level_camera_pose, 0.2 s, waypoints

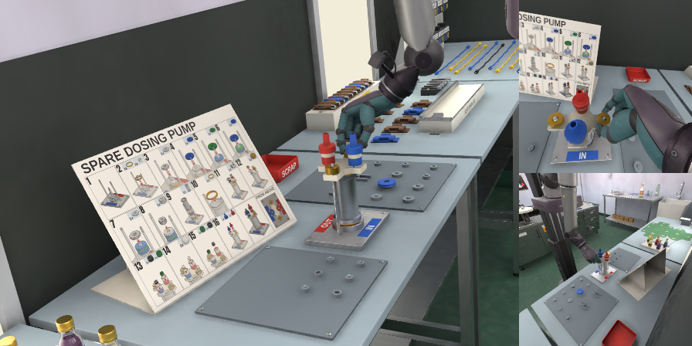R 134 406 1261, -37 88 -31, -65 0 76, 12, tips 16 27 124, 16 63 125, 7 44 69, -10 40 61, -21 40 56. Base. Camera 1369, -4 32 95, 99 13 0
R534601565463588469435500576012t500500500i500500500m500500500r500500500l500500500 B500500500

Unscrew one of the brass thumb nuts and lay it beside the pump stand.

R534601566486588455404499528000t501514496i502487496m500500497r500500497l500500499
